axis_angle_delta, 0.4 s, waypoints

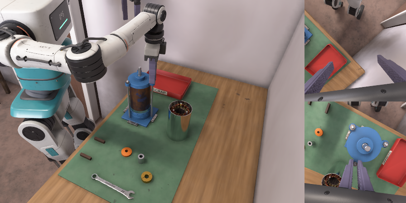R 502 -128 227, 0 0 -100, 15 99 0, 12. L 392 274 302, 0 0 -100, -50 87 0, 128. Base. Camera 484 -860 737, 2 76 -65, 100 -1 2

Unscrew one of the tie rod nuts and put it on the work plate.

right rotation: -0.01 0.00 1.00 33.8; gripper: 2.2
left position: 0.0 0.0 -0.1
base: 0.0 0.0 0.0
